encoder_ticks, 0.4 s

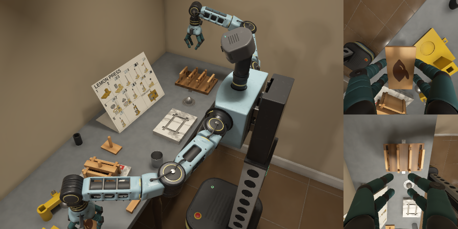R joints 135 66 -117 83 -75 107 15, 462 -429 287, 0 0 -100, -100 1 0, 28, tips 19 -22 131, 19 22 131, -19 22 131, -19 -21 131. L joints 108 89 -96 54 -97 99 8, 332 708 162, 0 0 -100, 72 69 0, 50, tips 19 32 130, 19 -33 131, -19 -33 131, -19 33 131. Torso joints 662. Base. Camera -170 977 1113, 37 -65 -67, -88 -48 -1
3582,2804,716,2993,1197,3261,2220,28,19,-22,131,19,22,131,-19,22,131,-19,-21,131,3272,3061,956,2663,950,3179,2141,50,19,32,130,19,-33,131,-19,-33,131,-19,33,131,662,0,0,2048

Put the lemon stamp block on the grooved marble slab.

3582,2804,716,2992,1196,3261,2220,28,19,-22,131,19,22,131,-19,22,131,-19,-22,131,3259,3180,978,3006,983,3205,2323,35,19,17,127,19,-8,124,-19,-8,124,-19,7,124,662,0,0,2048
